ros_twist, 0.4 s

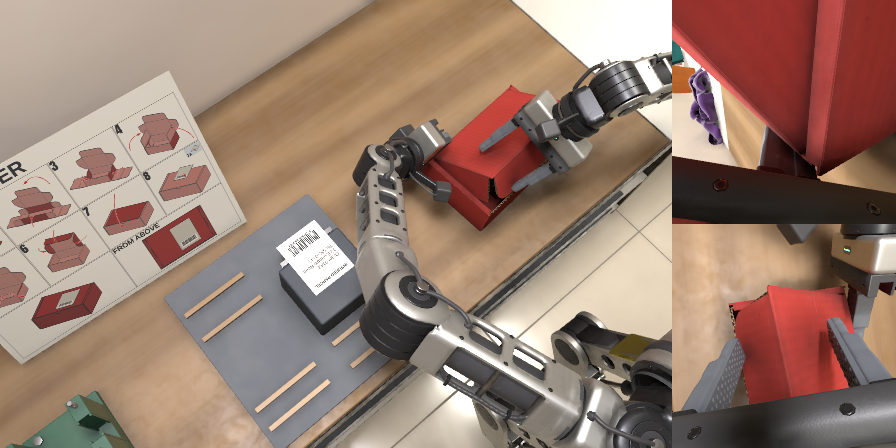R 437 31 132, 23 52 -82, 93 12 34, 71. L 555 40 48, 10 -82 -56, 14 57 -81, 0. Camera 201 541 1059, 31 -23 -92, -59 -81 1

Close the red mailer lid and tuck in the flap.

right_twist: {linear: {x: 0.031, y: 0.005, z: -0.035}, angular: {x: 0.00, y: 0.00, z: 0.00}}
right_gripper: {position: 0.071}
left_twist: {linear: {x: 0.000, y: 0.000, z: 0.000}, angular: {x: 0.00, y: 0.00, z: 0.00}}
left_gripper: {position: 0.000}
